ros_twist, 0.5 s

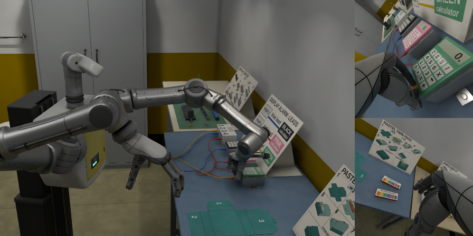R 443 -449 377, 0 0 -100, 100 0 0, 104, tips 9 -10 133, 25 112 135, 6 113 135, -11 113 131. L 661 246 30, -14 -4 -99, 28 -96 0, 1, tips 18 -40 122, 19 -65 123, 7 -49 68, -11 -47 60. Base. Camera 619 -1275 886, -13 92 -36, 99 15 1

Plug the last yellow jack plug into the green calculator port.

right_twist: {linear: {x: -0.001, y: 0.000, z: 0.000}, angular: {x: 0.00, y: 0.00, z: 0.00}}
right_gripper: {position: 0.104}
right_thumb: {thumb_x: 0.000, thumb_y: 0.000, thumb_z: 0.000}
right_index: {index_x: 0.000, index_y: 0.000, index_z: 0.000}
right_middle: {middle_x: 0.000, middle_y: 0.000, middle_z: 0.000}
right_ring: {ring_x: 0.000, ring_y: 0.000, ring_z: 0.000}
left_twist: {linear: {x: -0.026, y: -0.005, z: -0.001}, angular: {x: 0.00, y: 0.00, z: 0.00}}
left_gripper: {position: 0.009}
left_thumb: {thumb_x: -0.002, thumb_y: 0.013, thumb_z: 0.000}
left_index: {index_x: -0.002, index_y: -0.006, index_z: 0.000}
left_middle: {middle_x: 0.000, middle_y: 0.003, middle_z: 0.021}
left_ring: {ring_x: 0.000, ring_y: 0.004, ring_z: 0.019}
cmd_vel: {linear: {x: 0.000, y: 0.000}, angular: {z: 0.000}}
